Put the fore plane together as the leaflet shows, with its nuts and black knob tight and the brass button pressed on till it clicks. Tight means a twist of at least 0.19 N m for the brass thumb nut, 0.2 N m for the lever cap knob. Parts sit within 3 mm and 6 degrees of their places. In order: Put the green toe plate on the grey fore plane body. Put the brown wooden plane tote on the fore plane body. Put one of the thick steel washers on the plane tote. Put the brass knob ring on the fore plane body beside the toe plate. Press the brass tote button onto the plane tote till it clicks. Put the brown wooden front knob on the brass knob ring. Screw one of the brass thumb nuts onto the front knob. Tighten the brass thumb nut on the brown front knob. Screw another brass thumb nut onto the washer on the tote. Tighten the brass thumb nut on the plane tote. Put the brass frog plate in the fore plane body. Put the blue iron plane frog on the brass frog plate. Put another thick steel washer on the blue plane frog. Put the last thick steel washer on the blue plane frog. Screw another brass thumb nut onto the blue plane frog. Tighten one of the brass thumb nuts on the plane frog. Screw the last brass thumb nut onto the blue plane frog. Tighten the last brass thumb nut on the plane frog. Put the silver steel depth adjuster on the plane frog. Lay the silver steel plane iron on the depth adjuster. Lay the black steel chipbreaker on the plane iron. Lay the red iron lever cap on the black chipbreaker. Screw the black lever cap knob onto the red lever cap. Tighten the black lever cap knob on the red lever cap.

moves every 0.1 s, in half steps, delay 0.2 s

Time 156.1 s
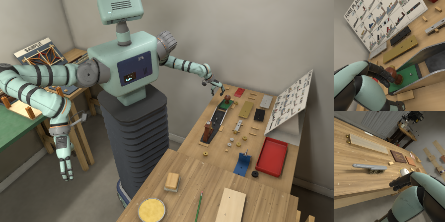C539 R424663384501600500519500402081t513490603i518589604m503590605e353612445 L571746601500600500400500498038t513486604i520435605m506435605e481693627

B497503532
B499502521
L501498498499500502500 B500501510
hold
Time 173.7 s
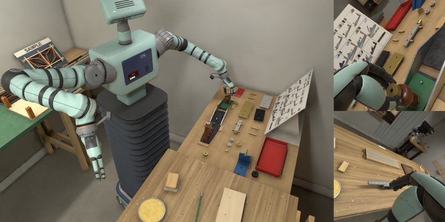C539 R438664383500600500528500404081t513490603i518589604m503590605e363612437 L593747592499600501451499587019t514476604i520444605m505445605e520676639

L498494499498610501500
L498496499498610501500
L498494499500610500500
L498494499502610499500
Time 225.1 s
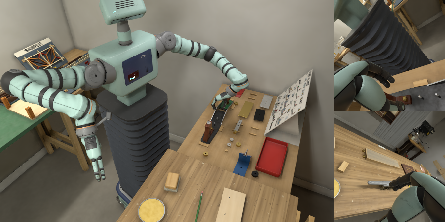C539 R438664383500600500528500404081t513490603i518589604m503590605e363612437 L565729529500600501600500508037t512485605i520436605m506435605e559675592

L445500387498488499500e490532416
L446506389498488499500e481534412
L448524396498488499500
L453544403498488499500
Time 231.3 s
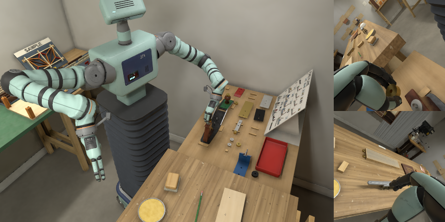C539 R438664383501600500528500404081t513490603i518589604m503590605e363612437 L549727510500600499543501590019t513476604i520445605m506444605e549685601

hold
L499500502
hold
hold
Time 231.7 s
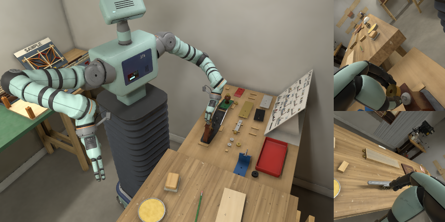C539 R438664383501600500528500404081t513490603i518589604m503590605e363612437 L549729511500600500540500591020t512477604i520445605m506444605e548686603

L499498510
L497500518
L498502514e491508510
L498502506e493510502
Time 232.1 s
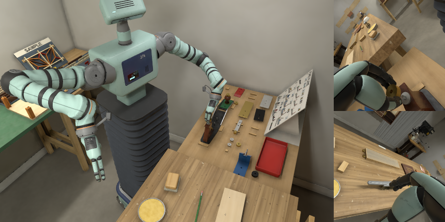C539 R438664383501600500528500404081t513490603i518589604m503590605e363612437 L549729513500600500540500591020t512477604i520445605m506444605e547686604

L498502501e496504499
L500500500e498500499
hold
hold
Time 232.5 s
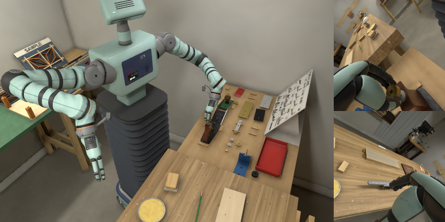C539 R438663383501600500528500404081t513490603i518589604m503590605e363612437 L549730513500600500541500591020t512477604i520445605m506444605e546687604

hold
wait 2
L499500504
L499502504
L499502502
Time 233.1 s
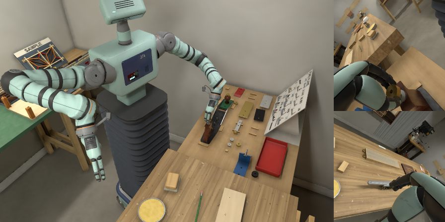C539 R438664383501600500528500404081t513490603i518589604m503590605e363612437 L549731513500600500541500591020t512477604i520445605m506444605e546687604

L499504502
L499506502
hold
L499498502498500499500
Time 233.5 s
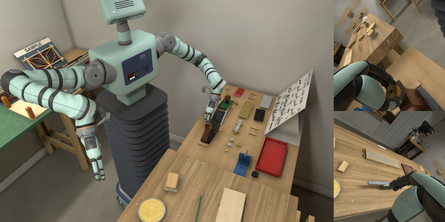C539 R438664383501600500528500404081t513490603i518589604m503590605e363612437 L549732513500600500541500591020t512477604i520445605m506444605e545688604

hold
hold
L498500501
L498502501502500501500
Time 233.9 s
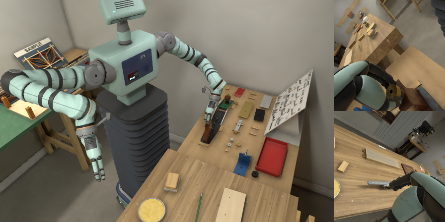C539 R438664383501600500528500404081t513490603i518589604m503590605e363612437 L549732513500600499541501591020t512477604i520445605m506444605e545688605

hold
hold
L499498502500538500500t501489497m499506497
L499498504500578500500
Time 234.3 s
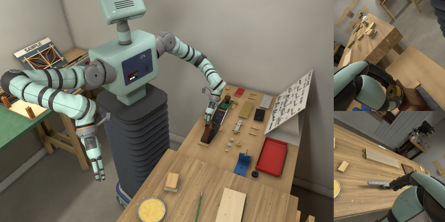C539 R438664383501600500528500404081t513490603i518589604m503590605e363612437 L549733513500600500541500591020t512477604i520445605m506444605e545688604

L499498502500590500500t502488497e534488437
L500498500500592500500t502486496i500506498m500507497
L498498501500590500500t501484495i500507498
L498496501500590500500m500507498
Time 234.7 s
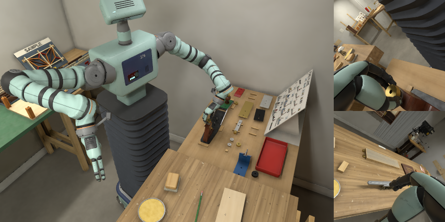C539 R438664383500600500528500404081t513490603i518589604m503590605e363612437 L549733513500600500587500549019t514477604i519446605m505445604e553685592

L498496501502592501500t500483495
L498498501502584501500t500487497i499504499m500505499
L498496501501550498500t500496499i500501500m500502499
L496496501501506498500t500501500i500499500m500499500
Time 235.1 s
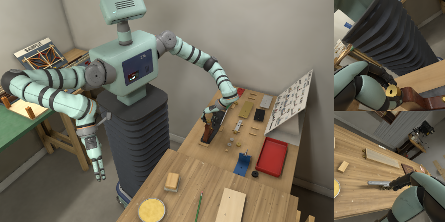C539 R438664383500600500528500404081t513490603i518589604m503590605e363612437 L549733513499600500599501483018t513477604i520446605m505445605e558680576

L497496503501454498500t500501500i500499500
L499496504500412500500t500501500i500498500m500497500e481522565
L499498504500396500500t500501500i500497500m500497500
L499498504500392500500t500503500i500496500m500496500
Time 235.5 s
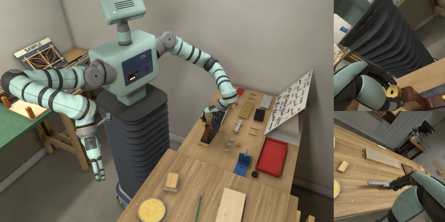C539 R438663383501600500528500404081t513490603i518589604m503590605e363612437 L549733513500600500598500521023t513480605i520444605m505443605e556682582

L501500502500390500500i500497500m500498500
L501498502498390499500i500498500e459522580
L499498502498390499500i500498500m500499500
L498498501498392499500e449528556
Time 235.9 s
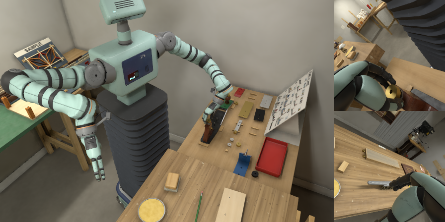C539 R438664383501600500528500404081t513490603i518589604m503590605e363612437 L549733513500600501551499586029t513482605i520441605m505440605e549686600

L498496501498392499500e438544536
L499496502499392498500
L500496500499390498500i500499500e413576490
L500494500497390497500
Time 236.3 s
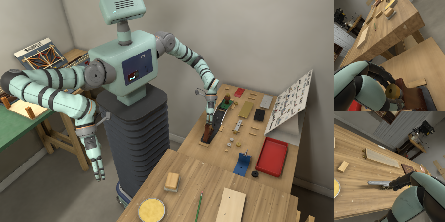C539 R438664383501600500528500404081t513490603i518589604m503590605e363612437 L549733513499600502483498599030t513482605i520440605m505439605e537695608

L500496500499390498500
L500496500501390498500t499496499i500502500m500502500
L501496502501390496500t499494499i500504500m500504500
L499496502501396496500t499495500i500504500e412538398
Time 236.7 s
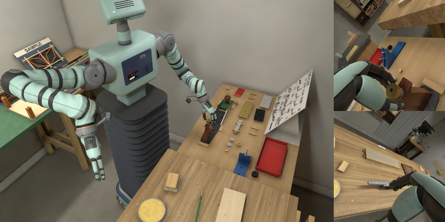C539 R438663383501600500528500404081t513490603i518589604m503590605e363612437 L549733513498600500416499555030t513482605i520439605m505440605e514712595

L499496502501434496500t500496500i500504500m500504500
L501496502501480496500i499500500m500499500e495502482
L503496505501538498500t500496500
L503498505500586500500t500498500i499502500m500502500e605460600
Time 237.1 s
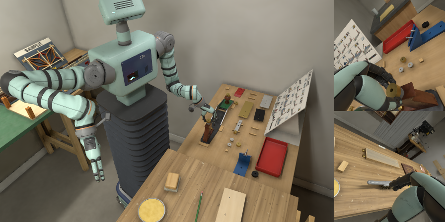C539 R438664383501600500528500404081t513490603i518589604m503590605e364612437 L549733513500600500400500509022t512477604i520443605m505442605e503717581

L502498507500604500500t501492498i500505499m500505499
L503496505499608502500t501485495i499509498m500508497
L499496502499610504500t501484494i499510497m500508497
L498496501499610504500t501484495i499511497m500508497
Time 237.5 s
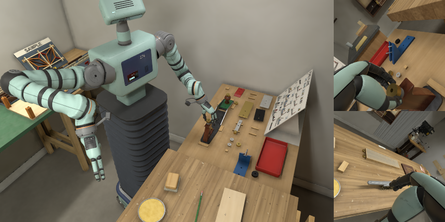C539 R438663384501600500528500404081t513490603i518589604m503590605e363612437 L549733513501600502432499573020t513475604i520442605m505443605e527704602

L498496501499610504500
L499496502497608503500
L499494502498606501500e559440475
L499494502498606501500
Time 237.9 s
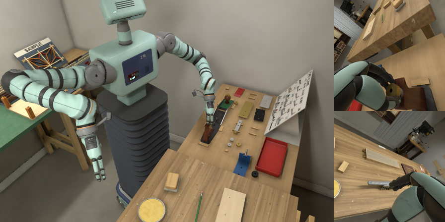C539 R438664383500600500528500404081t513490603i518589604m503590605e363612437 L549733513501600501519499598019t512475604i521444605m505444604e547683608

L498496501499608504500e534486437
L498496501499610502500
L498494501499610502500
L498494501500608500500t504484495m500507498
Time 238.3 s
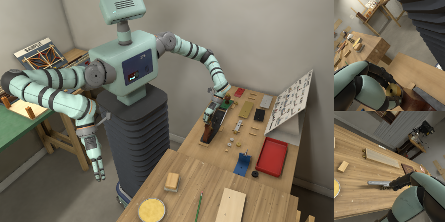C539 R438663383500600500528500404081t513490603i518589604m503590605e363612437 L549733513500600500579500561019t512475604i521444605m505444605e555679595

L498496501500608500500
L497496503502600501500t503488496i498507498m500505498
L499496504502560499500t500496499i499502499m500502499
L499496504t498500500i500499500m500499500
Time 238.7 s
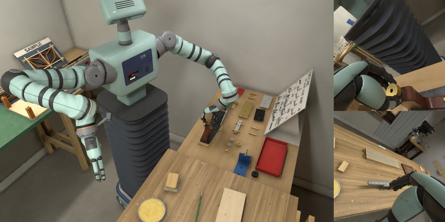C539 R438664383500600500528500404081t513490603i518589604m503590605e363612437 L549733513499600500599501485019t514476604i521444605m505445605e560676577

Lt498501500i500499500m500498500
Lt498501500i500498500m500497500
Lt499502500i500497500m500497500
Lt500503500i500497500m500496500
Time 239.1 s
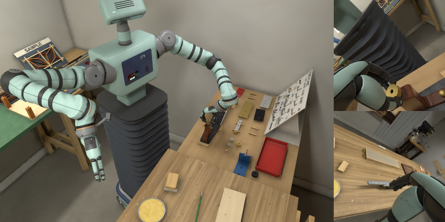C539 R438663383501600500528500404081t513490603i518589604m503590605e363612437 L549733513500600500597500477023t512478605i520443605m504442605e560676575

Lm500498500
Lt500503500
L498498501i500499500m501500500
Lt501502500
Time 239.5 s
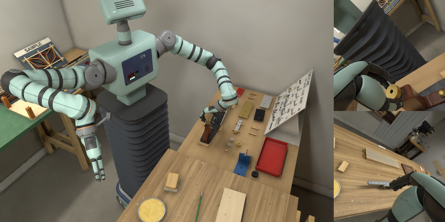C539 R438664383501600500528500404081t513490603i518589604m503590605e363612437 L549733513500600501597500477029t512481605i520440605m504439605e560676574

hold
hold
hold
L499498502500498500500
L499498502500488500500
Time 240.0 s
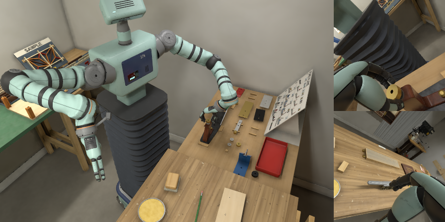C539 R438664383501600500528500404081t513490603i518589604m503590605e363612437 L549733513500600501597500478031t513483605i520439605m505439605e560676574

L499498502498452499500
L499498502498416499500
L501498504500398500500e482516584
L501496504500394500500
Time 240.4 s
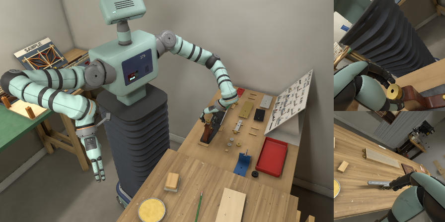C539 R438664383501600500528500404081t513490603i518589604m503590605e363612437 L549733513500600501599500512031t513483605i520439605m505439605e559677582

L501496504498394499500
L499498502498396499500
L499498502498394499500e468508570
L499498502498394499500
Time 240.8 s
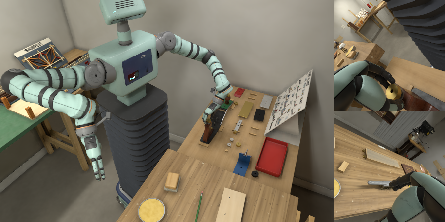C539 R438663384501600500528500404081t513490603i518589604m503590605e363612437 L549733513500600502552498585031t513483605i520439605m505439605e554678600

L498496501498396499500e453538543
L496496501498396499500
L498496501497394497500
L500496500497392497500e415596478
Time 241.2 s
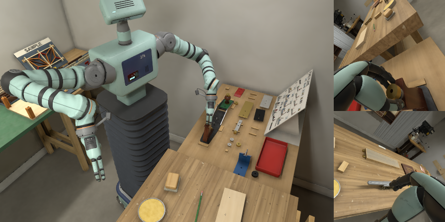C539 R438663383501600500528500404081t513490603i518589604m503590605e363612437 L549733513499600501476498597031t513483605i520439605m505439605e544686609

L502496501499392498500
L502496501501392496500
L500496500501394496500
L498498501501394498500t500497500i500502500m500502500
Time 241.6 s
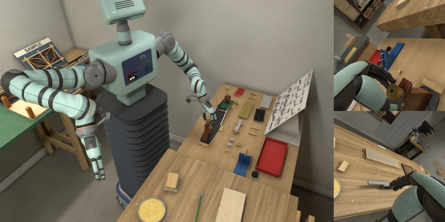C539 R438663384501600500528500404081t513490603i518589604m503590605e363612437 L549733513499600500418499557031t513483605i520439605m505439605e525707599

L499498502502392499500t500494500i500504500m500504500
L498496501505400497500i500504500m500504500
L496496501503438497500t500498500i500505500m500504500
L499498502502484499500t500501500i500505500m500504500
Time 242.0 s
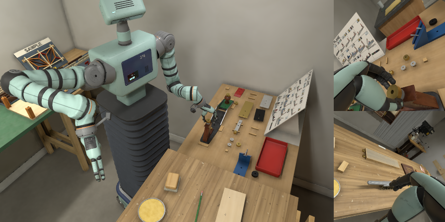C539 R438664383501600500528500404081t513490603i518589604m503590605e364612437 L549733513499600499402499483025t512480605i520442605m505442605e498718572

L503498505501538498500i500502500m499500500e545498552
L503498505501584498500t500493498i499502499m500503499
L501498504500604500500t501485497i499504499m500505498e624464627
L499498504499606502500t502480494i498507498m500508497
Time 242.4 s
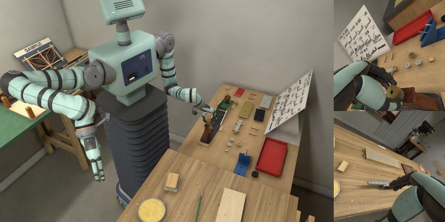C539 R438664383501600500528500404081t513490603i518589604m503590605e364612437 L549733513501600501400500505023t513480605i520445605m505443605e505717581

L499498504499606502500t501482495i499507498
L499498502499608502500t499483495i499509498m500508497
L501498502499608504500
L501498502499608504500m500509497
